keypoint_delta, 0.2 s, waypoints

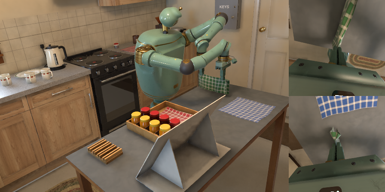R 459 584 1510, 0 100 1, -71 1 -70, 3. L 351 585 1632, 1 100 0, -70 0 -71, 2. Base. Camera 716, -4 40 91, 100 9 0

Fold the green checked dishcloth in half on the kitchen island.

R487497485502499502495499496 L486496486495501496502501503
